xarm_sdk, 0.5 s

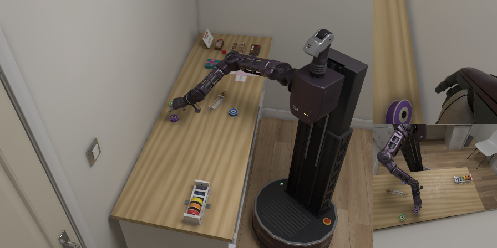R 436 -602 916, -12 -52 -85, 92 -38 10, 49, tips 13 -3 105, 13 81 106, 6 36 62, -8 34 55, -18 33 50. Base. Camera 1276 811 2271, -40 -63 -67, -81 58 -7
arm.set_servo_cartesian([435.7, -602.4, 916.3, 173.0, 31.4, 63.6])
arm.set_gripper_position(522)
arm.move_thumb(13.1, -3.3, 104.8)
arm.move_index(12.7, 81.3, 105.5)
arm.move_middle(5.5, 36.4, 62.0)
arm.move_ring(-8.4, 33.6, 55.5)
arm.move_little(-18.2, 32.7, 50.0)
base.move(0.0, 0.0, 0.0)

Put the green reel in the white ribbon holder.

arm.set_servo_cartesian([381.0, -710.9, 897.4, 175.8, 47.3, 69.6])
arm.move_thumb(13.3, -3.3, 104.6)
arm.move_index(12.7, 81.7, 105.4)
arm.move_middle(5.5, 36.4, 62.1)
arm.move_ring(-8.4, 34.4, 55.2)
arm.move_little(-18.0, 32.7, 50.1)
base.move(0.2, 0.1, 0.0)
